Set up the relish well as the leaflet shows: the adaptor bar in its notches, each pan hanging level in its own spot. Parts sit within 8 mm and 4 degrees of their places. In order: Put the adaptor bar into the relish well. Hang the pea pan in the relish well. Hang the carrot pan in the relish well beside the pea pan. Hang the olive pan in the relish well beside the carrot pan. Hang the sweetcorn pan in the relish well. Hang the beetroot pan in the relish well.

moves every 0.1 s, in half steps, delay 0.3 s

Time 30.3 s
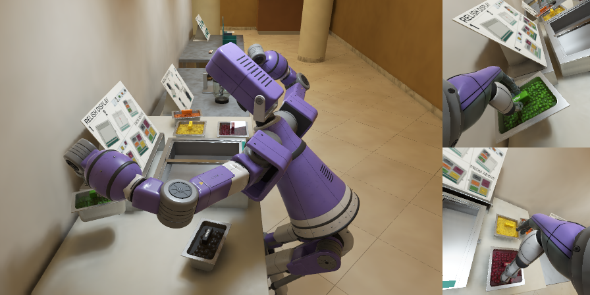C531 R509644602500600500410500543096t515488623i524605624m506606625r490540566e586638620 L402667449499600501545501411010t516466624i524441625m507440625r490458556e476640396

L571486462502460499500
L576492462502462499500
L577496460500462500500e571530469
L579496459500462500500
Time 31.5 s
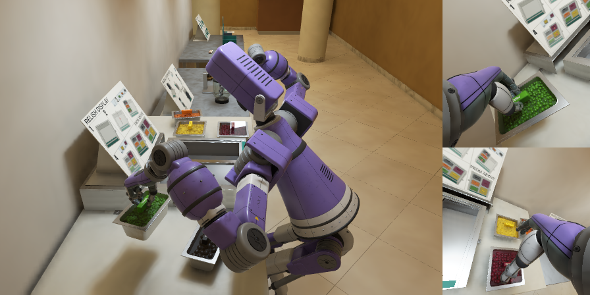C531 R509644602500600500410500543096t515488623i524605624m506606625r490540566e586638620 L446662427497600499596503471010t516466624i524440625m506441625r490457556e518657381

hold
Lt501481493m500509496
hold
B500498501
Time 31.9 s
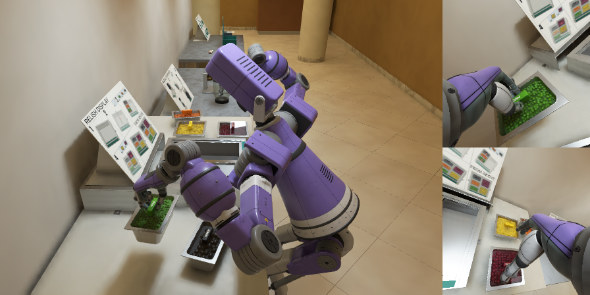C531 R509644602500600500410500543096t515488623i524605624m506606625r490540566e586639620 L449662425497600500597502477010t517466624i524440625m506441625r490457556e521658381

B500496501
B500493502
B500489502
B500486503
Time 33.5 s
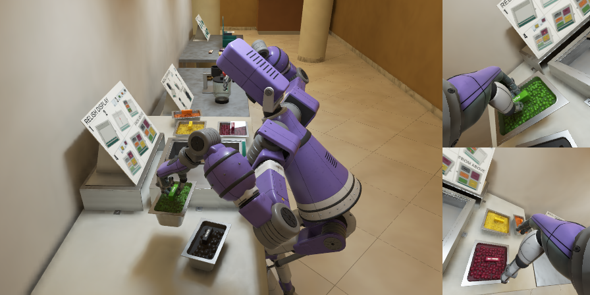C531 R514644624500600500408500538096t515488623i524605624m506606625r490540566e591639648 L464662445498600500598502482011t516466624i524440625m506441625r490457556e538658406

B501459510
B501459510
B501458511
Lt500481493 B501458511
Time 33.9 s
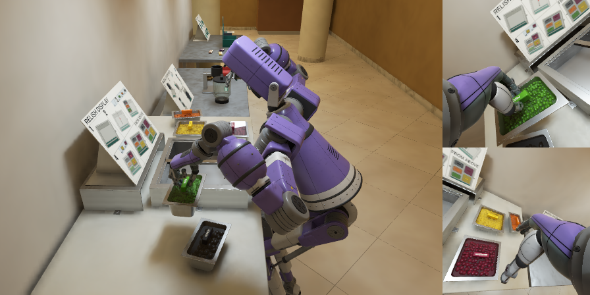C531 R518644637500600500407500536096t515488623i524605624m506606625r490540566e593639663 L472662456498600500599502484011t516466624i524440625m506441625r490457556e547658419

B500458511
B500458510
B500458510
B501460510
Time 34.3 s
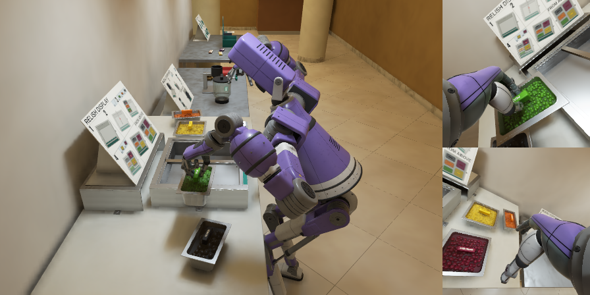C531 R520644653500600500406500533096t515488623i524605624m506606625r490540566e595639680 L481662471498600500599502488011t516466624i524440625m506441625r490457556e556658435

B501459511
B501461510
B500462509
B500464509
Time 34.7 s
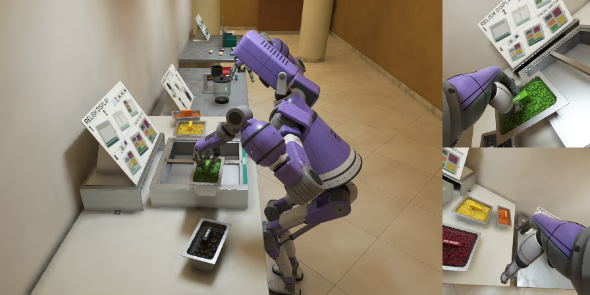C531 R522644666500600500405500530096t515488623i524605624m506606625r490540566e597639696 L487662483498600500600502490010t516466624i524440625m506441625r490457556e565658450

B501466509
B501467509
B501469508
B500471507
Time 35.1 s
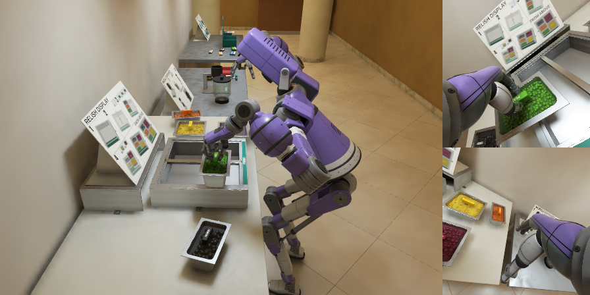C531 R524644680500600500404500527096t515488623i524605624m506606625r490540566e597639711 L495662496498600499600502493010t516466624i524440625m506441625r490457556e572658464

B500474506
B500476506
B500479505
B500482505
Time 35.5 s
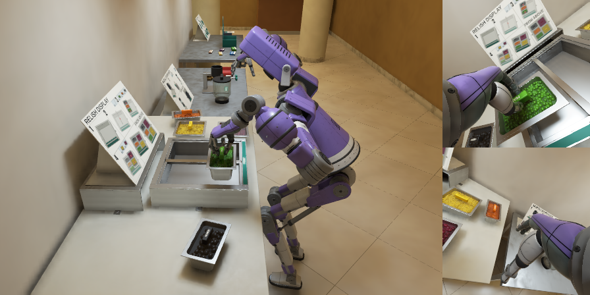C531 R525644690500600500403500525096t515488623i524605624m506606625r490540566e598639722 L500662505498600499600502495010t516466624i524440625m506441625r490457556e578658475

B500485504
B500487503
B500490502
B500494502
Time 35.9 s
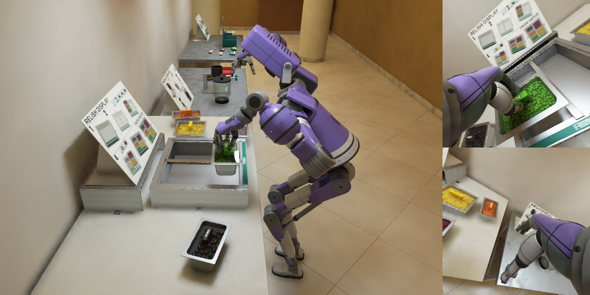C531 R526644696500600500403500524096t515488623i524605624m506606625r490540566e598639730 L502662511498600499600502497010t516466624i524440625m506441625r490457556e581658482

hold
hold
hold
hold
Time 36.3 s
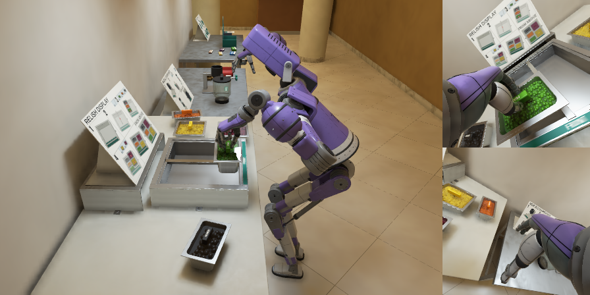C531 R526644699500600500403500524096t515488623i524605624m506606625r490540566e598639732 L504662514498600499600502497010t516466624i524440625m506441625r490457556e582658485

hold
hold
hold
L499510498
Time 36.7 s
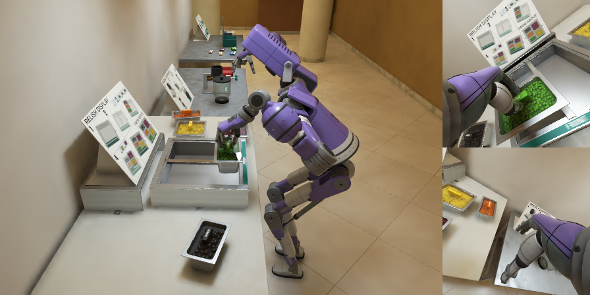C531 R526644699500600500403500524096t515488623i524605624m506606625r490540566e598639732 L504662514498600499600502497010t516466624i524440625m506441625r490457556e582658485

L498524497498502501500
L498534497498504501500
L498534497498504501500
L498540497498502501500
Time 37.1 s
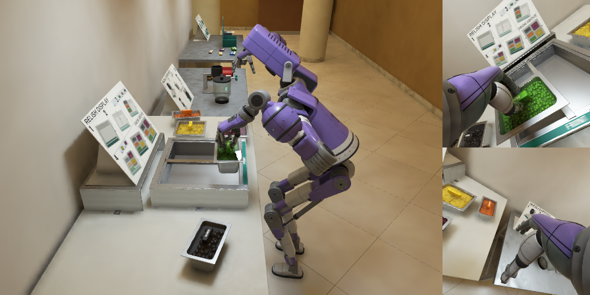C531 R526644699500600500403500524096t515488623i524605624m506606625r490540566e598639732 L504663513498600499600502497010t516466624i524440625m506441625r490457556e584659485

L499546498e523520508
L500556500
L500558500
L500552500
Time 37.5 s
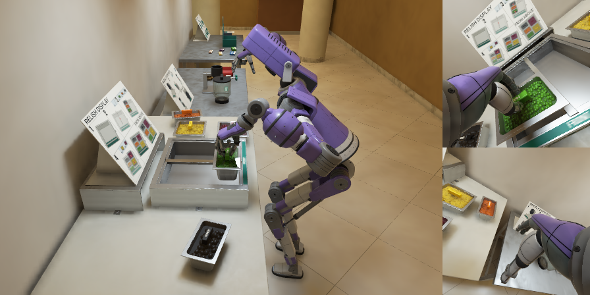C531 R526644699500600500403500524096t515488623i524605624m506606625r490540566e598639732 L503672513497600498600503495010t516466624i524440625m506441625r490457556e589661487

L502542499
L503528500e515510507
L503516500e511510505
L507506500e511506505
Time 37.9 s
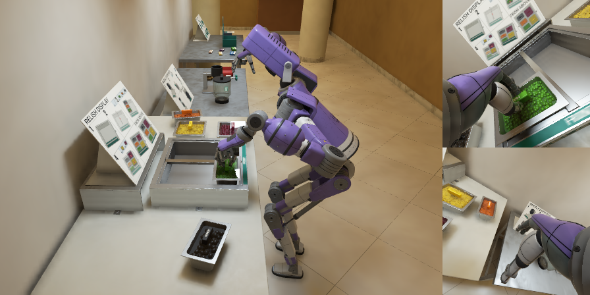C531 R526644699500600500403500524096t515488623i524605624m506606625r490540566e598639732 L503684512497600498600503495010t516466624i524440625m506441625r490457556e594663489

L513500501t500482494i498511496m499510495e513504505
L508498501e507502503
L500500500e500502500
hold
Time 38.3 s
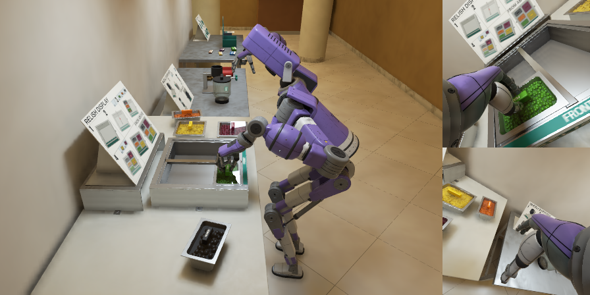C531 R526644699500600500403500524096t515488623i524605624m506606625r490540566e598639732 L504687512497600498600503495010t516466624i524440625m506441625r490457556e597665490

hold
hold
hold
R484508494500508500500t500505501i500491501m500494500 Lt500491497i499505498m500505498
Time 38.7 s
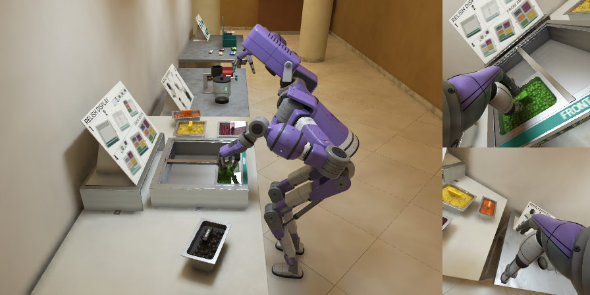C531 R526644699500600500403500524096t515488623i524605624m506606625r490540566e598639732 L504687513497600498600503495011t515467624i524441625m506441625r490457556e597665490

R464518486500516500500t500511501i500486501m500489500 Lt500499500i500501500m500501500
R441528478500524500500t500511501i500486500m500488500 Lt500501500i500499500m500499500
R424536472500530500500t500513500i500489500m500488500 L500496500t500502500i500498500m500498500
R415542469500536500500t500512500i500488500m500488500 L500482500t500502500i500498500m500498500
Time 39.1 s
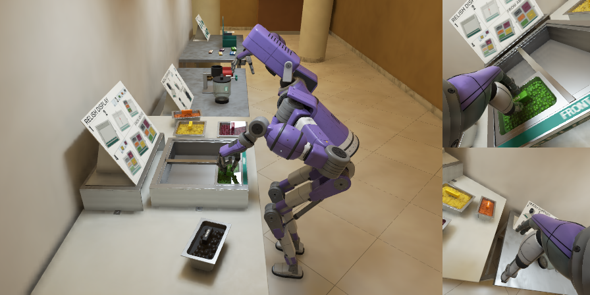C531 R521647697500600500405500530086t515495624i524594626m506598625r490540566e595637732 L504687512497600498600503495013t515468624i524440626m506440626r490457556e597665490

R411544467500538500500t500513500i500487500m500488500 L496468501500502500500t500502500i500497500m500497500
R409542468501538502500t500513500i500488500m500488500e397478475 L473464500500508500500t500506500i500493500m500493500r500501504
R409542468501538502500t500512500i500488500m500488500 L444468500500514497500r500502506
R408544467501538502500t500510500i500495500m500488500 L416478498500520497500r500503507e406472473
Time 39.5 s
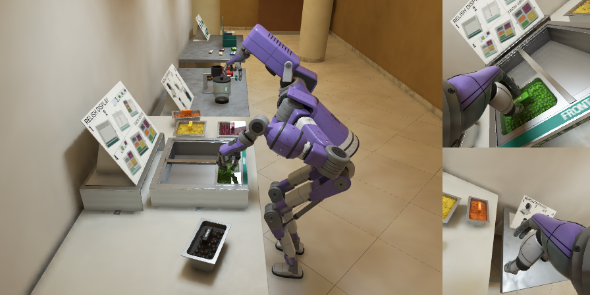C531 R506654691501600500414501551060t515508624i524581625m506585625r490540566e576633730 L504684512497600498600503495017t515470624i524438626m506438626r490457556e595664489

R408544467500538500500t500509500i500495500m500495500e401486452 L401490499500522497500r500501505e399472478
R409544468500538500500t500502500m500495500e407482443 L397496499500522500500r500501504
R411542467501538502500t500503500e411480436 L395498500500520500500
R411542467500538503500i500498500e416482429 L396498498500520500500r500500502
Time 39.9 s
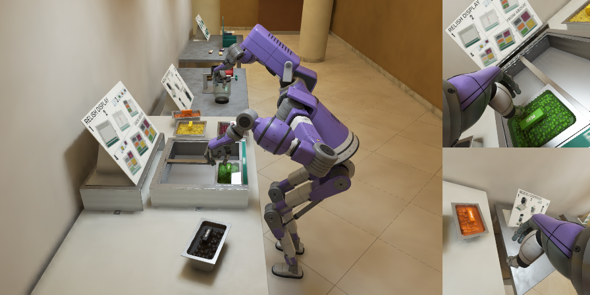C531 R488663685501600500430501572035t515521624i524571625m506572625r490540566e555630722 L489679512499600499598501482028t515475624i524431625m506432626r490460563e578658484

R411542467500538503500t501510498i500495499m500495498r500501498e420490424 L396500498500520500500
R409544468500538500500t500501500i500499500m500499500r500501500e419496413 L394502499500520500500
R409542468501536502500i500501500e423502405 L395502500500520500500
R413540470501536502500r500499501 L400500500500520500500
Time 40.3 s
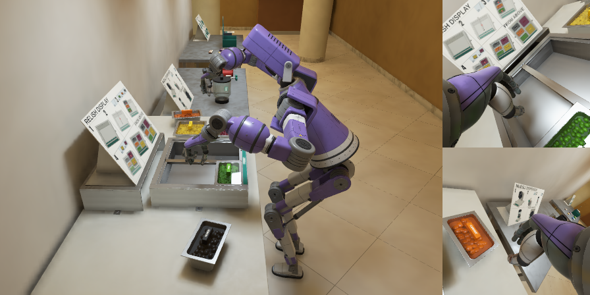C531 R469672678501600500452501588028t515525624i524568625m506569625r490540566e537626707 L468679512500600499595500468028t515475624i524431625m506432626r490460566e558651484

R422536472501532502500t500499500r500499500 L410500497500518500500
R438530478500526503500 L428500499500514503500
R458520485500518503500 L453502499500508503500
R478510493 L476498500
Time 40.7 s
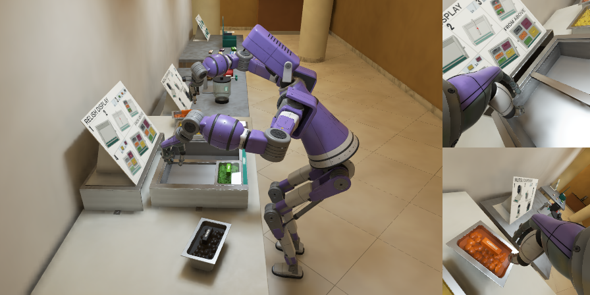C531 R452680671501600500476500597029t515525624i524569625m506568625r490540566e522629687 L447679511501600500589499455028t515475624i524431625m506432626r490460566e539645489

R493502497500502500500 L493498500500502500500
L500500500
hold
R500502500
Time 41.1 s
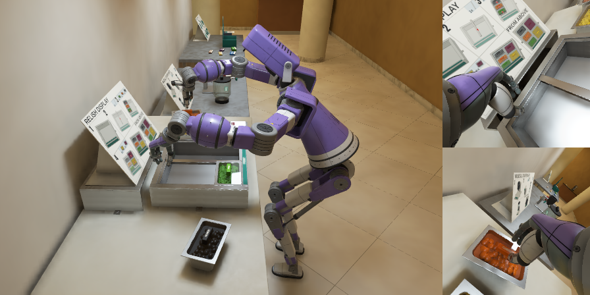C531 R446683669500600500484500599028t515525624i524569625m506568625r490540566e518633678 L441679511500600500587500451028t515475624i524431625m506432626r490460566e533643492

R498514501
R497526502
R496534501
R497536500501500502500t500502500i500498500m500497500
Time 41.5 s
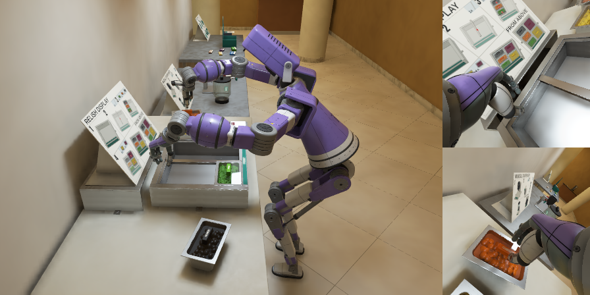C531 R446684669500600500484500599028t515525624i524569625m506568625r490540566e518633678 L441679511500600500587500451028t515475624i524431625m506432626r490460566e533643492

R500534500t500504500i500495500m500495500
R500528500m500495500
R500516500t500504500i500495500m500495500
Rt500503500i500495500m500495500
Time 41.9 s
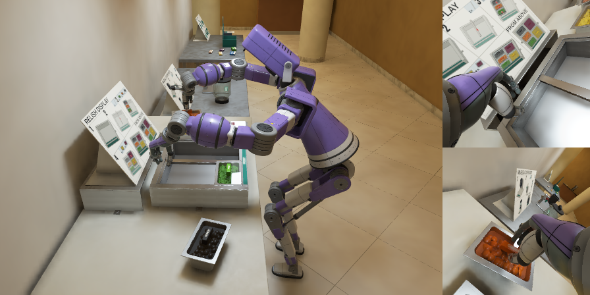C531 R445691669499600500484500599023t515528624i524566625m506565625r490540566e517637678 L441679511500600500587500451028t515475624i524431625m506432626r490460566e533643492

Rt500503500i500495500m500495500
Rt500503500i500495500m500499500
R500500500t500503500i500500499
Rt499500500i500498499m500498499
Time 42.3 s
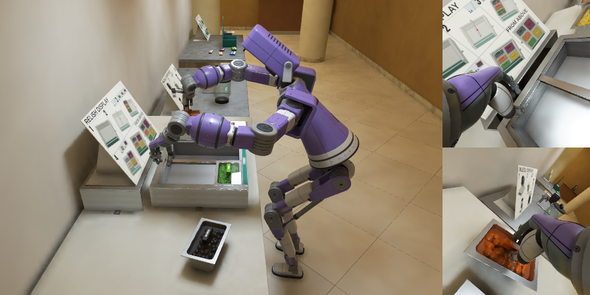C531 R445693669499600500484499599015t515531624i524561626m506561626r490540566e517638678 L441679511500600500587500451028t515475624i524431625m506432626r490460566e533643492

Rt500507498i499495499m500494498r500500499
Rt501515495i498490497m500490496r500500497
R500498500t502520493i498488496m500488495
R500486500r500500497 L499498498500498500500
R500470500500496500500t502520493m499489495r500500497 L499496496501498502500
R500448497500488500500
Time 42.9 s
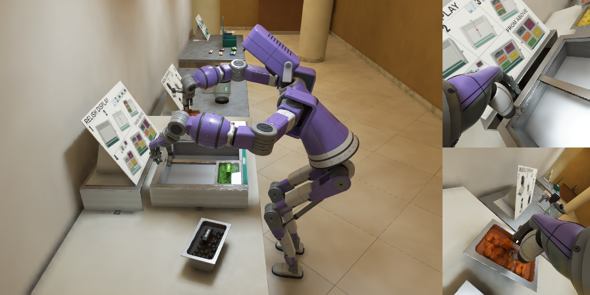C531 R445693670499600500484499599011t515533624i524559625m507559625r490540563e517638678 L441679511500600500587500451028t515475624i524431625m506432626r490460566e533643492

R502428496500480500500r500500497
R505414489500472500500r500501497
R508408480500466500500
R511414468500464500500
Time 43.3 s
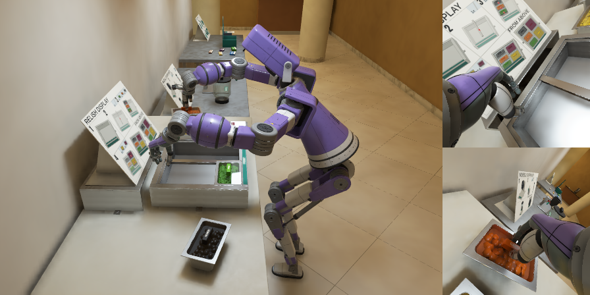C531 R445684669500600500476500597011t515533624i524558625m506559625r490540560e519633680 L441678511500600500588500452028t515475624i524431625m506432626r490460566e533643492

R516426457500464500500r500501498
R522440441500462500500
R526456426500462500500
R527476410498462501500t503521492r500501499
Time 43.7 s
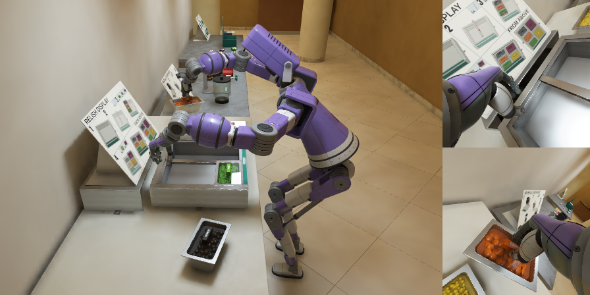C531 R448668663499600501453499588011t515533624i524558625m506559625r490541558e522623683 L441678511500600500588500452028t515475624i524431625m506432626r490460566e533643492

R526488398498464501500
R519496394500464500500
R509496394500464500500
R498496389500462500500
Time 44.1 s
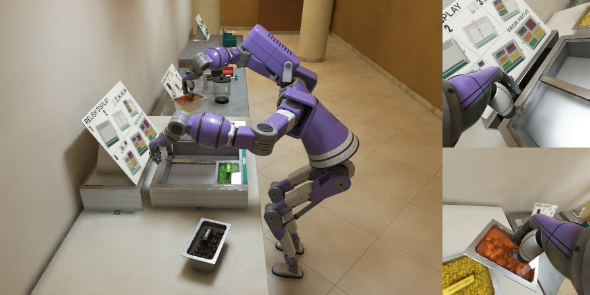C531 R453662646499600500431499573011t516533624i524559625m506559625r490542556e524619682 L441678511500600500588500452028t515475624i524431625m506432626r490460566e533643492

R490498392500464500500
R483498392498464501500
R478496396498464501500
R476496397498466501500
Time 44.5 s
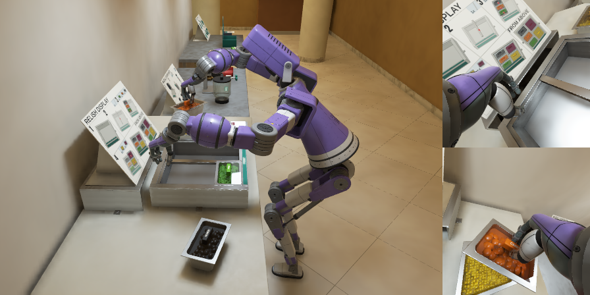C531 R453662624499600501415499553011t516533624i524559625m506559625r490543556e520619671 L441678511500600500588500452028t515475624i524431625m506432626r490460566e533643492

R477496411498470501500
R479498429498476501500
R484496453500484503500
R492496474500490503500
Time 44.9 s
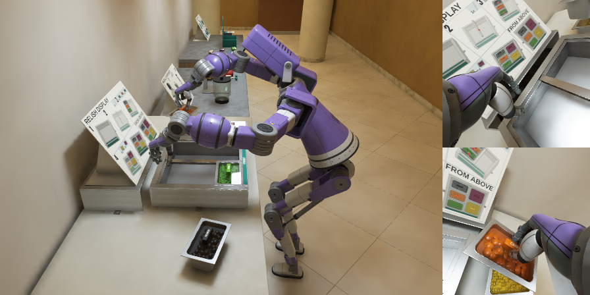C531 R449662603499600500405499531011t516533624i524559625m506559625r490543556e518621657 L441678511500600500588500452028t515475624i524431625m506432626r490460566e533643492

hold
hold
hold
hold
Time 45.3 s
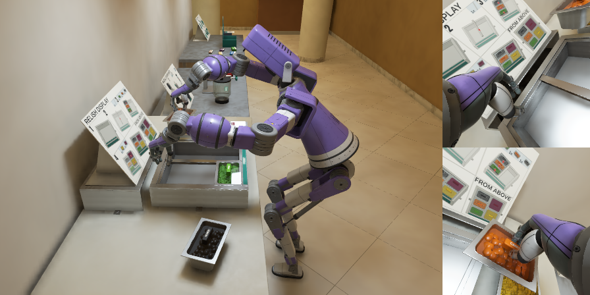C531 R447662596498600500403498523011t516533624i524559625m506559625r490543556e517622652 L441678511500600500588500452028t515475624i524431625m506432626r490460566e533643492

hold
B498503502
B495508505
B490514509
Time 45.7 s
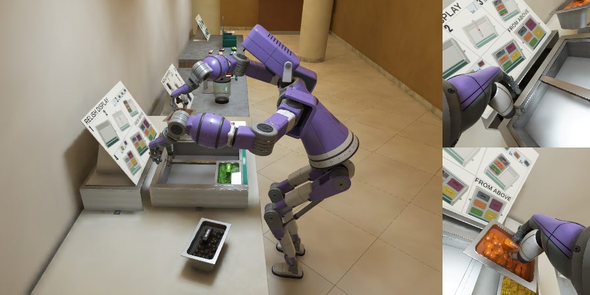C531 R447662596498600499403498523011t516533624i524559625m506559625r490543556e517622652 L441678511500600500588500452028t515475624i524431625m506432626r490460566e533643492

B486521513
B483526516
B480530519
B478532521
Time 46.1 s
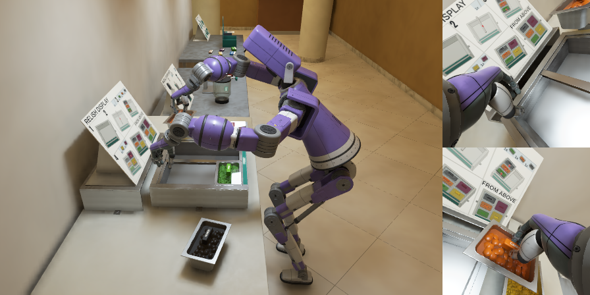C531 R449662588498600499402498521011t516533624i524559625m506559625r490543556e518622645 L445678502500600500589500454028t515475624i524431625m506432626r490460566e538643485

B476535523
B474537524
B474538525
B474538524
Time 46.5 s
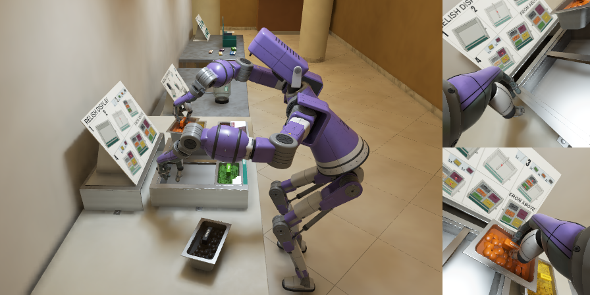C531 R456662564498600499401498515011t516533624i524559625m506559625r490543556e522622625 L457678478500600500591500459028t515475624i524431625m506432626r490460566e550643467

B475536523
B477533521
B480529519
B483526517
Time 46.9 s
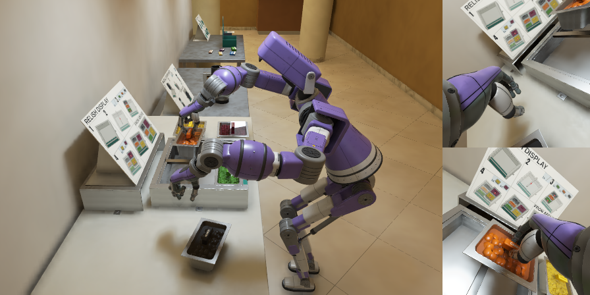C531 R468662533498600499400498508011t516533624i524559625m506559625r490543556e527622602 L475678448500600500594501466028t515475624i524431625m506432626r490460566e567643446

B486521514
B489516510
B493510506
hold
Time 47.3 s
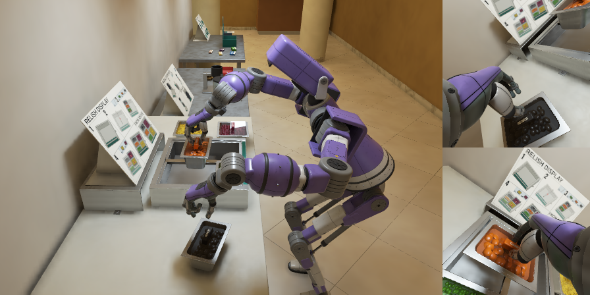C531 R474662517498600499400498503011t516533624i524559625m506559625r490543556e532622586 L485678432500600500595501470028t515475624i524431625m506432626r490460566e580643432

hold
hold
hold
hold
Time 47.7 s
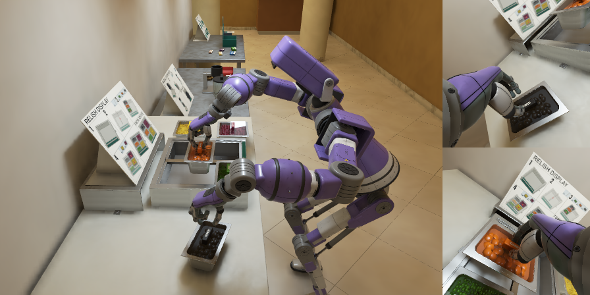C531 R477662513498600499400498502011t516533624i524559625m506559625r490543556e534622582 L488678428500600500596500471028t515475624i524431625m506432626r490460566e583643429

hold
hold
R500498500
R500510500501500502500
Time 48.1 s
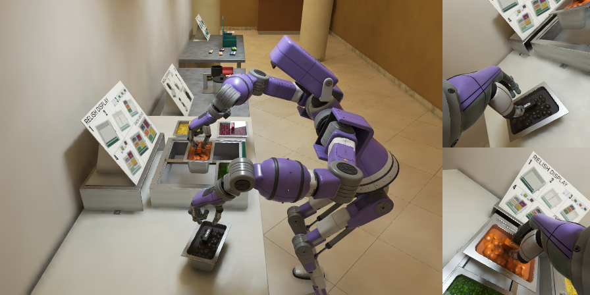C531 R476662513498600499400498502011t516533624i524559625m506559625r490543556e534622583 L488678429500600500596500471028t515475624i524431625m506432626r490460566e582643429

R499524498
R499532498502498503500
R499534498501498504500
R500540497
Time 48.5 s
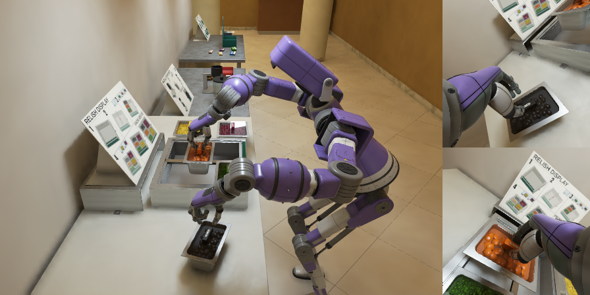C531 R476665513497600499400497502011t516533624i524559625m506559625r490543556e533623583 L488678428500600500596500471028t515475624i524431625m506432626r490460566e582643429

R500548500501500502500e490534507
R500554500m499490496r500501500e488544504
R500554500
R502552499
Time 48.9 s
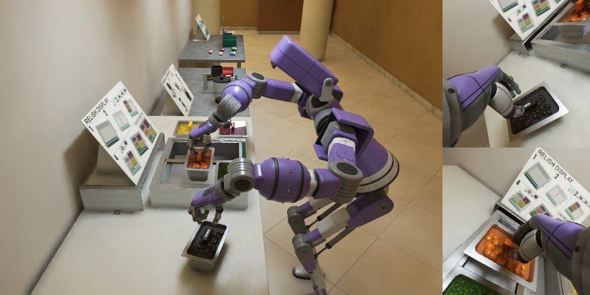C531 R476674513495600500400495501011t516533624i524559625m506559625r490543556e532628583 L488678429500600500596500471028t515475624i524431625m506432626r490460566e582643429

R502542499e493534505 Le500500500
R501526502e495532506
R504516502e495526503
R507502500e499508506
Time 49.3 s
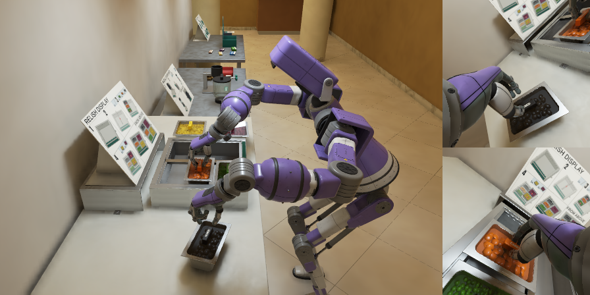C531 R476685513495600500400495501011t516533624i524559625m506559626r490544556e530636584 L488678428500600500596500471028t515475624i524431625m506432626r490460566e582643429

R512500499
R507500500500500497500
R500502500499500496500
R497500500499500496500
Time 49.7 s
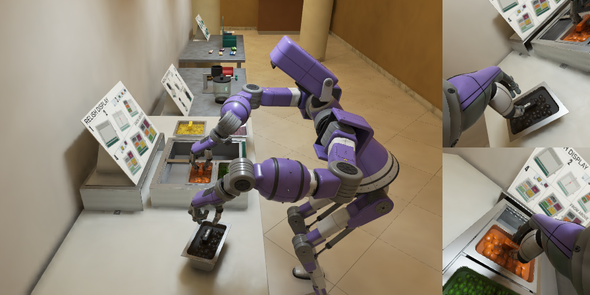C531 R477687513495600500400495501011t516533624i524559625m506559626r490544556e529639585 L488678428500600500596500471028t515475624i524431625m506432626r490460566e582643429

hold
hold
L499520498
L497542500
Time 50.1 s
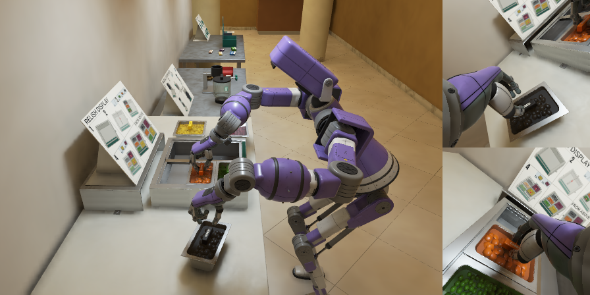C531 R477687513498600500400498501011t516533624i524559625m506559626r490544556e529639584 L488678429500600500596500471028t515475624i524431625m506432626r490460566e582643429

L499554498
L499550498t500497500i500503500m501503500
L499544498t500495500i500505500m501506500
L500538500i500505500
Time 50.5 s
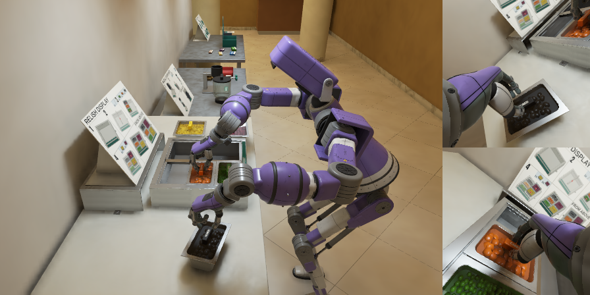C531 R477687513498600500400498501011t516533624i524559625m506559626r490544556e529639584 L488685428500600500596500471028t515475624i524431625m506432626r490460566e583644429

L500524500t500496500i500506500m500506500
Lt500496500i500506500m500506500
Lt500496500i500506500m500506500
Lt500496500i500506500m500501499
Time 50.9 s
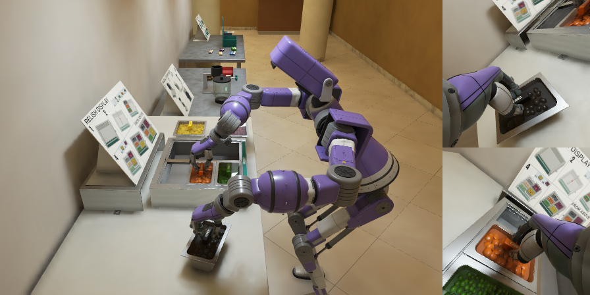C531 R477687513498600500400498501011t516533624i524559625m506559626r490544556e529639584 L488693428500600500596500471018t515470624i524437626m507438626r490460566e583646429

Lt500496499i499503499m499503498
Lt501488496i498506497m499507496r500500498
Lt502481493i498510496m499511495r500500497
Lt502480492i498511496m499511495
